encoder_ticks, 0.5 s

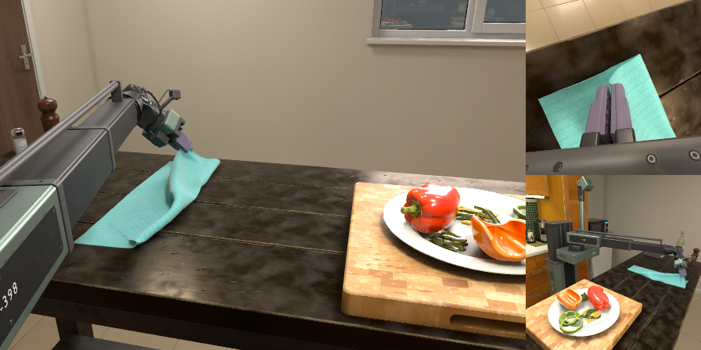R joints -17 236 233 -40 -73 32, 965 166 67, 46 -50 -73, -26 -87 43, 2. Torso joints 671. Base. Camera -111 -317 453, 90 22 -38, 24 -97 -1
1852,236,233,1593,1219,2412,2,671,0,0,2048

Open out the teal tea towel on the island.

1874,236,233,1833,1309,2364,4,671,0,0,2048
